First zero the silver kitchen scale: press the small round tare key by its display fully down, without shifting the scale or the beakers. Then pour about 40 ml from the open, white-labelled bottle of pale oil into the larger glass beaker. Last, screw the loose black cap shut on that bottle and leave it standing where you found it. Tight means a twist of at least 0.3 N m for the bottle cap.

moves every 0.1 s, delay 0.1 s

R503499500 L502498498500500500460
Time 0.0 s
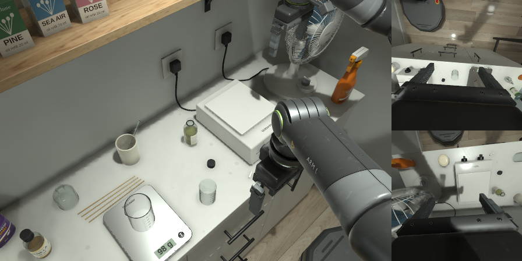C551 R562638439500600500424500435110e628609418 L536645326500600500424500435110e553567258

L498500499501498501460
R502499500 L493503500502495503460
L483507501503490506500
L472512502504485508460
L463516502504479509460
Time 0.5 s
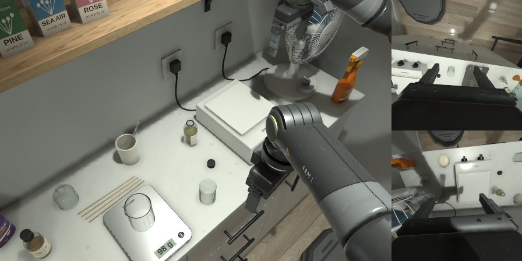C551 R562638439500600500424500435110e628609418 L528649327492600504435498424070e554578257

L456520503505475508460
L453522504505474506460
L454522504503474502460
L455522504501474498500
L456523504501476495500
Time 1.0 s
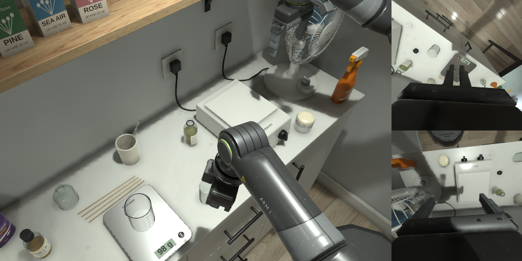C551 R562638439500600500424500435110e628609418 L505660329484599505473500404005e554606263

L460521504500479492500
L466518503499483491500
L475513502499487493500
L484508501499492495500
L492503500499496497500
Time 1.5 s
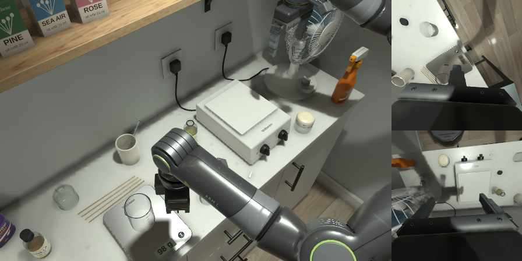C551 R562639439500600500424500435110e628609418 L485671332499600501507501400000e547621290

hold
hold
hold
hold
hold
hold
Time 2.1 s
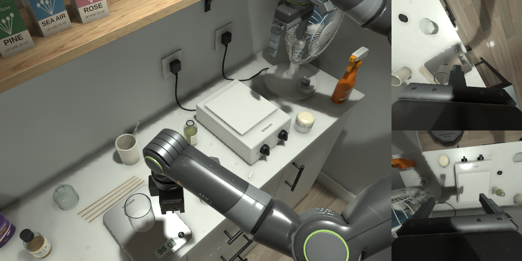C551 R562638439500600500424500435110e628609418 L484671332500600500508500400000e546621292

L503498500
L504497499
hold
hold
L502499500
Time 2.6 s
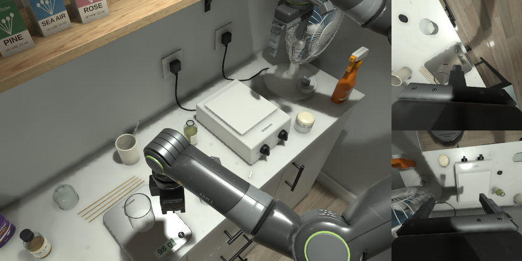C551 R562638439500600500424500435110e628609418 L484671331500600500508500400000e546620291

hold
R503503500e499500501 L502502500e499504505
R503509499e499506501 L502508500e499510505
R502516499e498512501 L502515500e499517505
R502521500e499516502 L501521500e499522506
R502525500e499519501 L501525500e500524506
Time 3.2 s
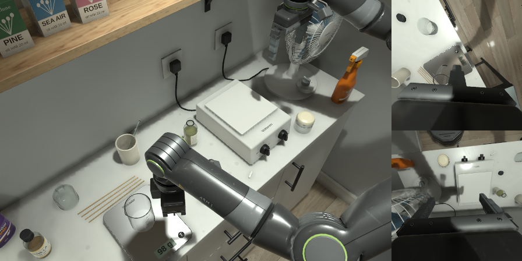C551 R562644439500600500424500435110e628616418 L484676332500600500508500400000e546627292

R503524500e499519501 L502523500e500523505
R503520499e499517501 L502520499e499521504
R503518499e499516501 L502518499e499521504
R502519499e498516502 L502518499e499521504
R502520500e498517502 L502519500e499522505
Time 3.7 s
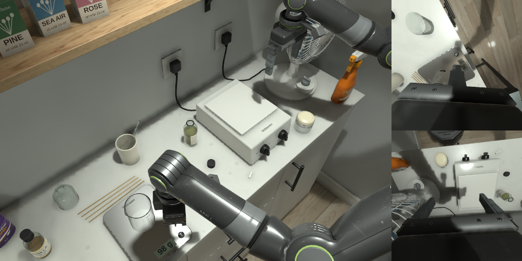C551 R562657439500600500424500435110e628628418 L484689332500600500508500400000e547639292

R502521500e499517502 L502520500e499522505
R502520500e499517501 L502520500e499521505
R503519500e499516501 L502518500e499521505
R503518499e499516501 L502518500e499521505
R502517499e498515502 L502517500e498520504
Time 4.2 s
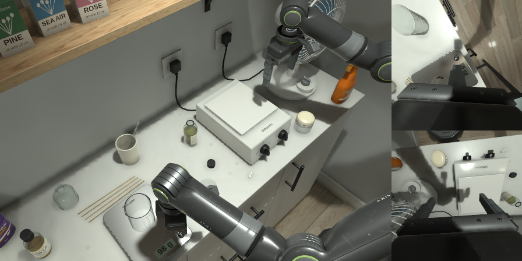C551 R562668439500600500424500435110e628639418 L484701332500600500508500400000e547651292

R502514499e498514503 L501513500e498519503
R502507500e498507503 L501506499e498511503
hold
hold
hold
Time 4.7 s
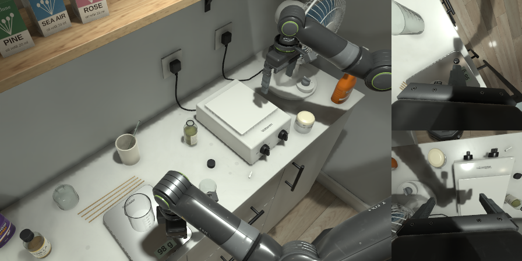C551 R562673439500600500424500435110e628644418 L484705332500600500508500400000e546655291

hold
hold
L502500501
L503502501
L504503500
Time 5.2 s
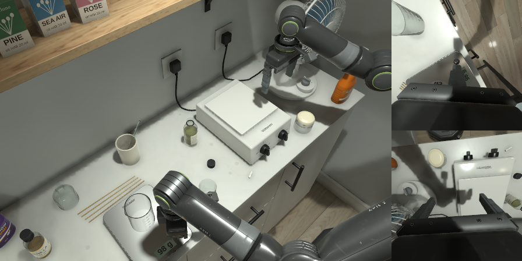C551 R562673439500600500424500435110e628644418 L484706332500600500508500400000e546656292

L504504500
L504504500
L504504500
L504504501
L503504501
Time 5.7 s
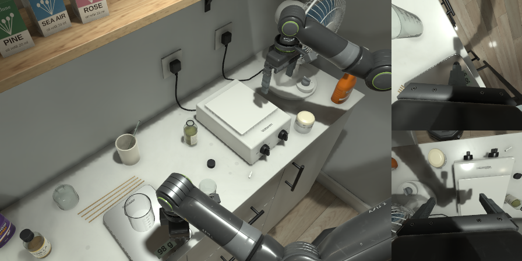C551 R562673439500600500424500435110e628644418 L486709332500600500508500400000e548658292

L502505501
L502505500
L502504500
L502503499
L502503500
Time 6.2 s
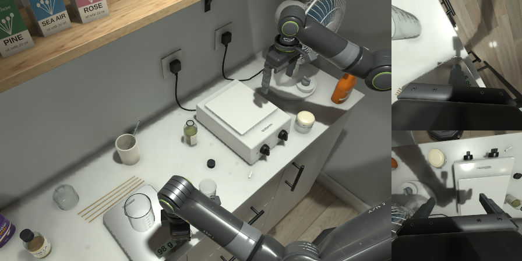C551 R562673439500600500424500435110e628644418 L486712332500600500508500400000e548659292

L501503500
L501502500
L502502500
L502504500
L502504500
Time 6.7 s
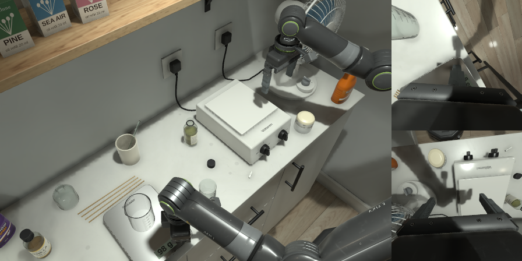C551 R562673439500600500424500435110e628644418 L486714332500600500508500400000e548660293

L502499500
hold
hold
hold
hold
hold
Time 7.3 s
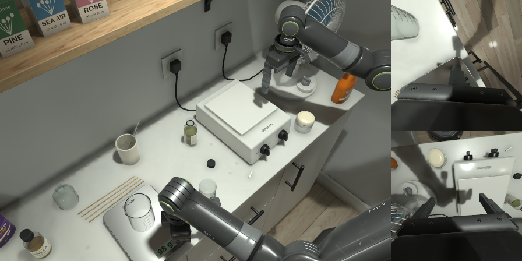C551 R562673439500600500424500435110e628644418 L486714332500600500508500400000e548660293

L501492500
L502486500
L502488500
hold
hold
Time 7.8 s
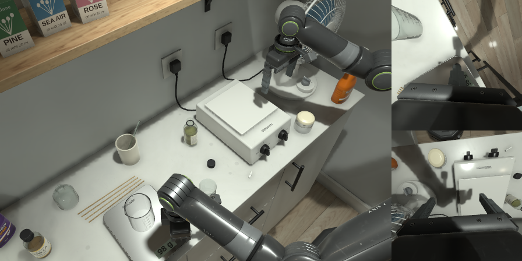C551 R562673439500600500424500435110e628644418 L486710332500600500508500400000e548658292

hold
L501493502500500500540
L502485506501499500540
L503474512504496500540
L504466518507492500540
L504463525512486499540
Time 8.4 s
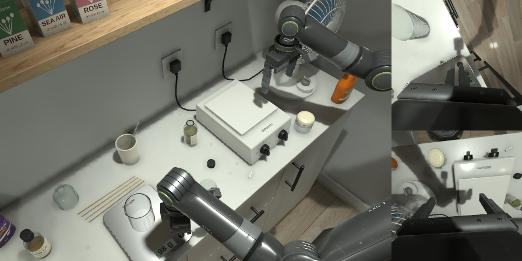C551 R562674439500600500424500435110e628644418 L486704335500600503511503401016e546656292

L504466533517480498540
L505474540521476496531
L506484545523474493500
L506492548523473490500
L506497551523473488500
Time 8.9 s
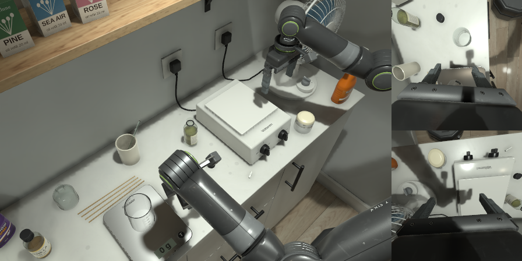C551 R562673439500600500424500435110e628644418 L488689355500594534548530418076e544651290

L506499552523474486500
L507499551523475484500
L507499549522476482500
L506500548521477481500
L505501546520478480500
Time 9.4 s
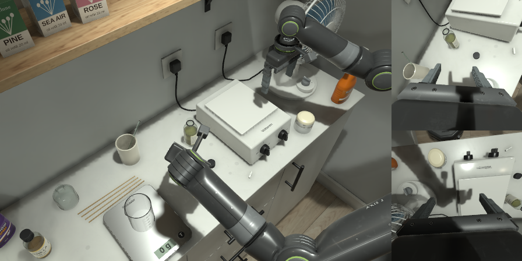C551 R562673439500600500424500435110e628644418 L492688385498569572590532471076e549662299

L505503544519480479500
L504507537517484482500
L502510530513488487500
L502510520507493492500
L502508511504497496500
